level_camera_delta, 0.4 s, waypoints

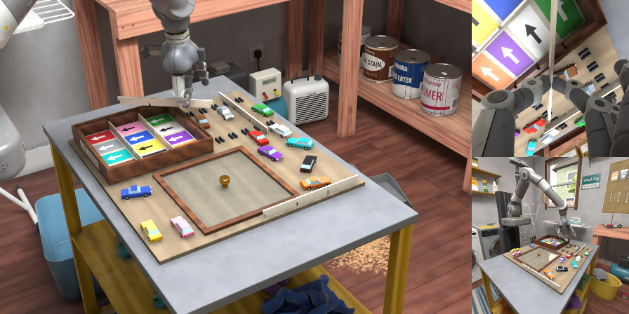R -162 801 1609, 3 99 13, 20 -13 97, 0, tips 0 -10 175, 30 95 176, 0 10 177, -30 95 176. Base. Camera 914, -2 52 85, 100 4 0

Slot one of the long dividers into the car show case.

R414505502501425501500t500525486i500500500m500461475r500499500 B500500500
